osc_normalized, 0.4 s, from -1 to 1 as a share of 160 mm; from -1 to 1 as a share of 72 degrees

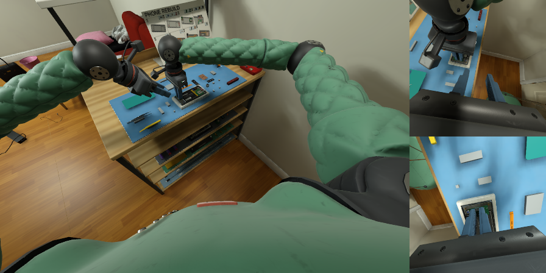R 688 -24 55, 0 0 -100, 90 43 0, 8. L 580 31 175, 28 -61 -74, -91 -41 0, 38. Base. Camera 131 -16 506, 54 -13 -83, -24 -97 0

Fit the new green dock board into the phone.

[-0.007, 0.001, -0.065, -0.001, 0.000, -0.014, 0.86, 0.000, 0.000, 0.000, 0.000, 0.000, 0.000, 0.30, 0.000, 0.000, 0.000]
